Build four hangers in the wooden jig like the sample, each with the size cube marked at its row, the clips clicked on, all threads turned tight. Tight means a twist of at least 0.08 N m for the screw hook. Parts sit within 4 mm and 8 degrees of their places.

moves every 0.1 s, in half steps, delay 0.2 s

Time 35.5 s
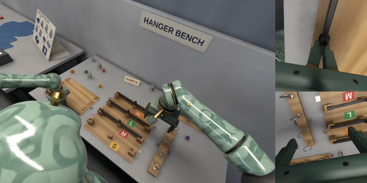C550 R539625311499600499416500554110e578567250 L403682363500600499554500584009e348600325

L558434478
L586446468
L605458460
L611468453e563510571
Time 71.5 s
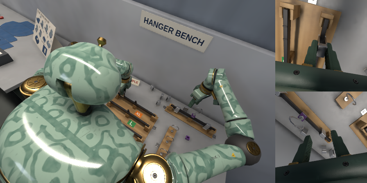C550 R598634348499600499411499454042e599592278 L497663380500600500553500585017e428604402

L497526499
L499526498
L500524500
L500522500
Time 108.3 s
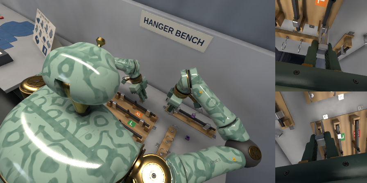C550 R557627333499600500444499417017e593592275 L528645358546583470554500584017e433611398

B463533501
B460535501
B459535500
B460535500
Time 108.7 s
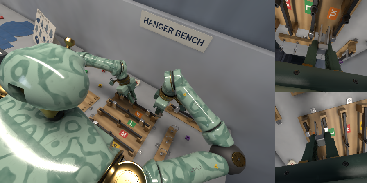C550 R537627327499600500444500417017e573592269 L508645352547583470554500584017e413611392

B462533500
B467529500
B473524500
B479518500
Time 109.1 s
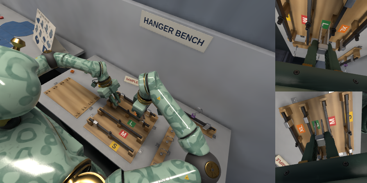C550 R515627321499600500444500417017e553592263 L487644346547583470554500584017e392611386

B487511500
hold
hold
hold
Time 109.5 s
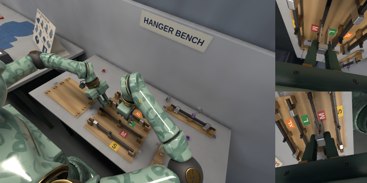C550 R505626318500600500444500417017e545592261 L476644342547583470554500584017e384611383

hold
hold
hold
hold
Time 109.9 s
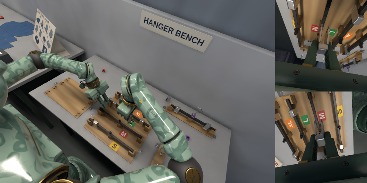C550 R506627318499600500444500417017e545592261 L477644343547583470554500584017e384611383

L500524500
L498548501
L498554501
L498546501
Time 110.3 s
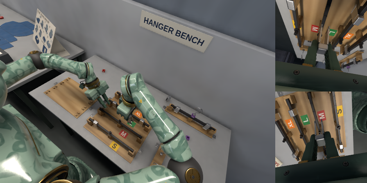C550 R506627318499600500444500417017e545592261 L477648343547583470554500584017e384614383

L500528500
hold
L499502498500500500500
L497500499
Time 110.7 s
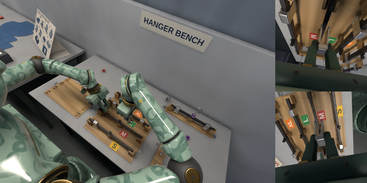C550 R506627318499600500444500417017e545592261 L477656343547583470554500584017e383619382

hold
hold
L502504499
L502510499
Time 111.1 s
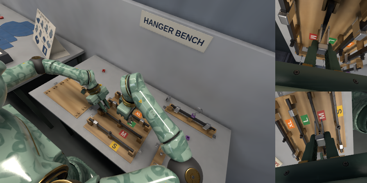C550 R506627318499600500444500417017e545592261 L477657343547583470554500584017e383619382

L499518498
L499522498
L500524500
L500526500
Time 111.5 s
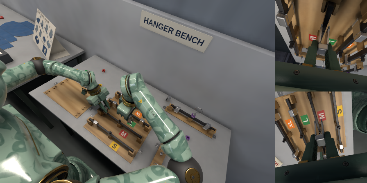C550 R506627318499600500444500417017e545592261 L477660343547583469554500584017e383621381

L497528499
L497526499
L500524500
L500524500
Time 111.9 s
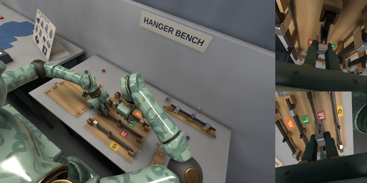C550 R506627318499600500444500417017e545592261 L477665343547583470554500584017e382625380

L499522498
L499520498
L498520501
L498524501
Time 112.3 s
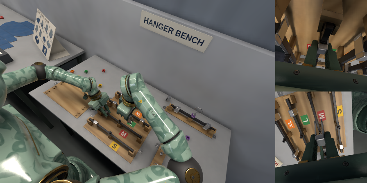C550 R506627318499600500444500417017e545592261 L477670343547583470554500584017e382627379

L498524501
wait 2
L500510500500500500500
L500500500500500500519
L500498500
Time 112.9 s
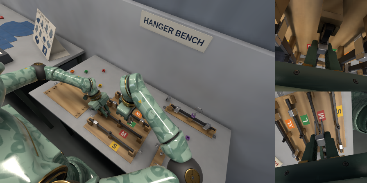C550 R506627318499600500444500417017e545592261 L477670343548582469554500584017e382627379

L501496497
hold
R499502496501500502500 L499492498
R499520479508500510500 L500470500
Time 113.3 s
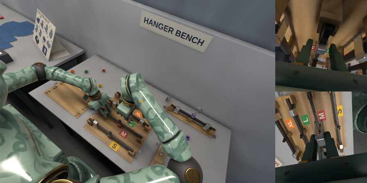C550 R506627318499600500444500417017e545592261 L477670343548582469554500584036e382627380

R498540458514498523500 L499442503
R499562441519498531500 L491426511503500503500
R498578437522498535500 L481424532506500511514
R496584444519498531500 L467428558510500518500
